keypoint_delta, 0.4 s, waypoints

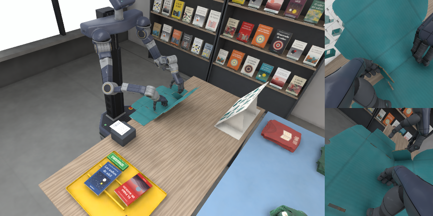R 49 1072 1232, 1 100 0, 68 -1 73, 72, tips 15 4 124, 21 91 126, 4 91 125, -12 91 122, -27 93 108. L 172 1010 1373, -12 99 -5, -68 -5 73, 72, tips 15 -3 125, 21 -89 125, 4 -91 125, -12 -92 122, -28 -93 108. Base. Camera 1088, 5 66 75, 100 -7 0

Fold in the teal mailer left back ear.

R500509500494500497500502503t501500500i500500499m499505501r500500500l500500500 L457537453563519494567478488t500499500i501499500m500500500r500500500l500499500 B500500500
